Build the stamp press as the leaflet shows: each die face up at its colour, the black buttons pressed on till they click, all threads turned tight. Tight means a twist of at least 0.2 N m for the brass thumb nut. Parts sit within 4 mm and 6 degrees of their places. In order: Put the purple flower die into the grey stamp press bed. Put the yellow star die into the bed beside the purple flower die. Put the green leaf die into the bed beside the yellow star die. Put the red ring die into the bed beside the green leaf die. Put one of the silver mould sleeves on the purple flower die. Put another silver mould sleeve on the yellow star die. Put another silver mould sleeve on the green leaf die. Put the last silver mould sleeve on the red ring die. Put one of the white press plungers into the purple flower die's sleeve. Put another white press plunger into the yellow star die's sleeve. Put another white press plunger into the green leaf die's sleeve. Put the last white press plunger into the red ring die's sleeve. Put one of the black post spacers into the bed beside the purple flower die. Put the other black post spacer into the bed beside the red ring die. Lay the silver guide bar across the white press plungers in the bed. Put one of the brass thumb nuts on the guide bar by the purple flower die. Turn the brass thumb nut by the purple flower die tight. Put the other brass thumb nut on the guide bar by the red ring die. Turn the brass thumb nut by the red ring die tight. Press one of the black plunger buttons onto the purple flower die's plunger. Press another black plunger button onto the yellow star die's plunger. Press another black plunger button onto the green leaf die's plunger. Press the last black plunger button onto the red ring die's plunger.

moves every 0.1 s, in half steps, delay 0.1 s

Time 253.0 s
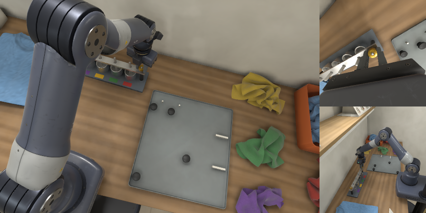C567 R505679366501600500574500432026e475564309

R502498499501618502500
R502498499500616500500
R502498499500616500500
R501498497500618500500
R501498497500616500500
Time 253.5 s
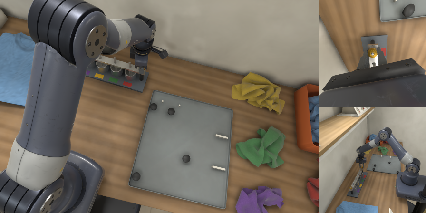C567 R505679366500600500471500404026e475564309

R501498497500616500500
R501498497500618500500
R501498497500614500500
R501498497500612500500
R501498497500594500500
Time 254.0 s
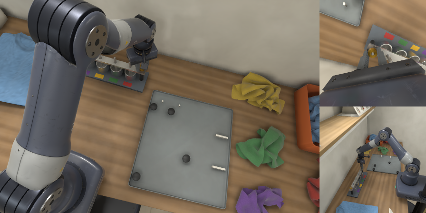C567 R505679366500600500402500482026e475564309

R501498497500566500500
R501498497500534500500
hold
R501498497500502500500
hold
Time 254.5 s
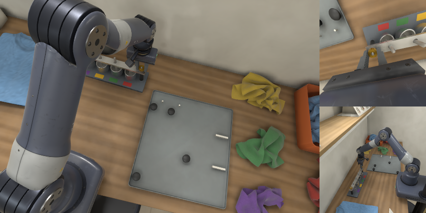C567 R505679366500600500403500523026e475564309

hold
R501498497500500500510
R501498497500500500508
hold
hold
R499498498500496500500
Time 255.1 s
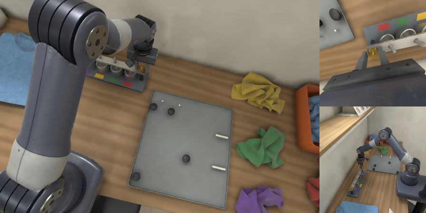C567 R506679366500600500403500523034e475564309

R499498498500476500500
R499500498500450500500
R499500498500418500500
R499498498500394500500
R499498498501386502500
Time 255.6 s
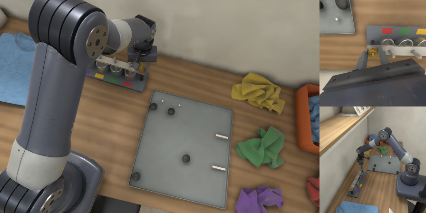C567 R505679366500600500403500476034e475564309

R501498497501384502500
R501498497502384499500
R499498498502384499500
R499498498500384500500
R501500497500382500500
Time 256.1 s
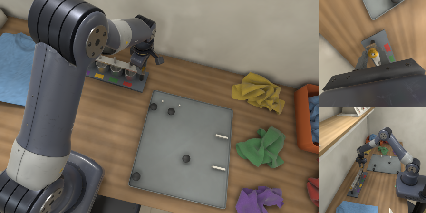C567 R505679366500600500478500403034e475564309

R501500497500384500500
R499498498500384500500
R499498498502382499500
R499498498502384499500
R501498497500384500500
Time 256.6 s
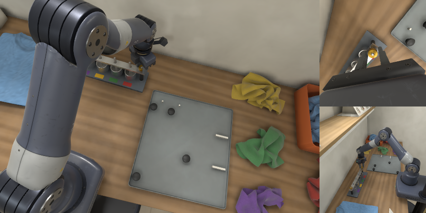C567 R505679366500600500577500437034e475564309

R499498498500382500500
R499500498500384500500
R499498498502384499500
R501498497502384499500
R501498497499386498500
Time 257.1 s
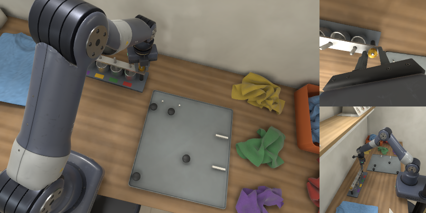C567 R505679366500600501591500541034e475564309

R499500498499384498500
R499498498500384500500
R501498497500386500500
R501498497502382499500
R499498498502382499500
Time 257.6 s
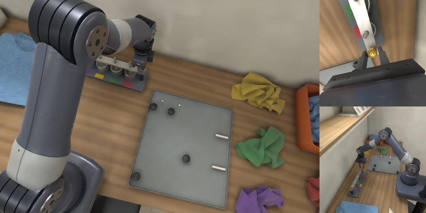C567 R506679366500600500504500600034e475564309

R499498498500388500500
R499500498500408500500
R499500498500436500483
R499498498500464500500
hold
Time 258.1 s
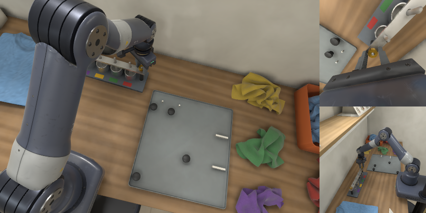C567 R505679366500600500429500570028e475564309

hold
R501498497500506500500
R501498497500526500500
R501498497500550500500
R501498497500580500500
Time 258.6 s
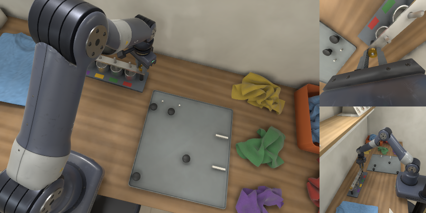C567 R505679366500600500437500578026e475564309

R501498497500606500500
R501498497500614500500
R501498497500616500500
R501498497500616500500
R501498497500616500500
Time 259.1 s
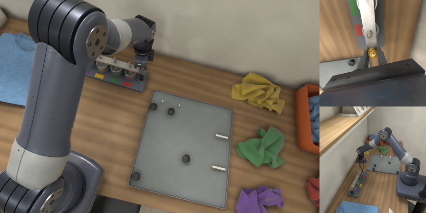C567 R505679366500600500532500595026e475564309

R501498497500618500500
R501498497500616500500
R501498497500614500500
R501498497500616500500
R501498497500616500500
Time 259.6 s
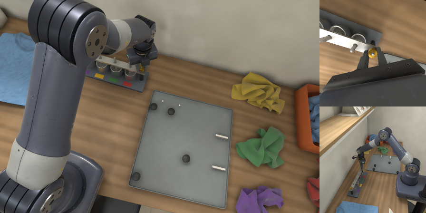C567 R505679366501600500599499514026e475564309

R501498497501616502500
R501498497501616502500
R501498497501618502500
R501498497501616502500
R501498497501616502500
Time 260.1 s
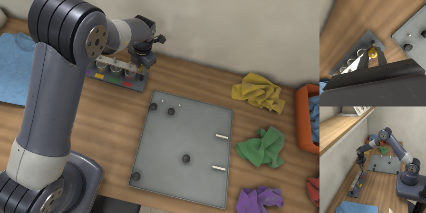C567 R505679366500600500557500418026e475564309

R501498497500618500500
R501498497500616500500
R501498497500616500500
R501498497500616500500
R501498497500616500500
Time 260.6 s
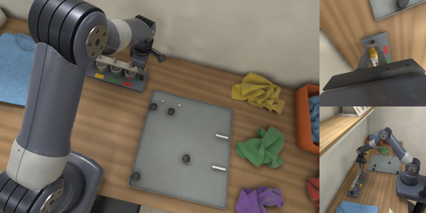C567 R505679366500600500451500413026e475564309

R501498497501616502500
R501498497501618502500
R501498497500614500500
R501498497498592501500
R501498497498566501500
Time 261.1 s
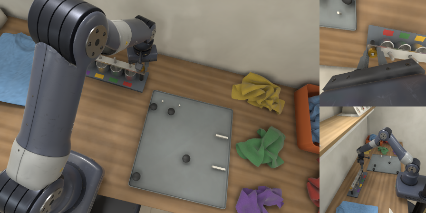C567 R505679366500600501400500500026e475564309

R501498497500536500500
hold
hold
R501498497500500500510
R501498497500500500508
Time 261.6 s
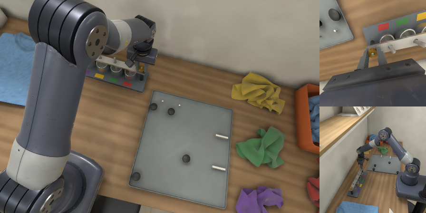C567 R505679366500600500403500524027e475564309

hold
hold
R499498498500494500500
R499498498500474500500
R499498498500450500500
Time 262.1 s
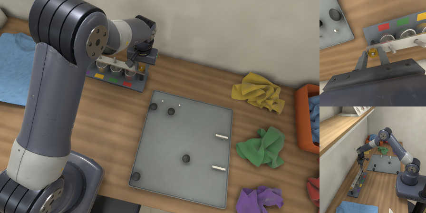C567 R506679366500600500402500519034e475564309

R499498498500420500500
R499500498502396499500
R500500500503386501500
R501498497500384500500
R501498497500384500500
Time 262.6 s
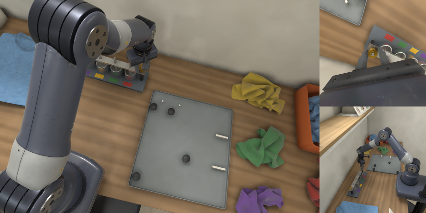C567 R505679366500600500423500437034e475564309

R499498498500384500500
R499498498500384500500
R499498498500384500500
R499498498502384499500
R501500497502384499500
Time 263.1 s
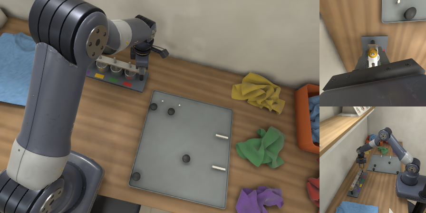C567 R505679366500600500522500402034e475564309

R501498497500384500500
R501498497500384500500
R499498498500386500500
R499500498500386500500
R499500498502384499500
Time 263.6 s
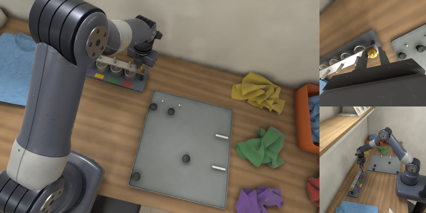C567 R505679366500600500597500476034e476564309

R499498498502384499500
R501498497499384498500
R501498497499384498500
R499498498502384499500
R499498498502384499500
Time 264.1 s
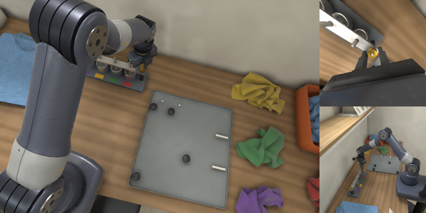C567 R505679366500600500565500576034e475564309

R499498498500384500500
R499498498500384500500
R501500497500384500500
R501500497500388500500
R499498498502408499500
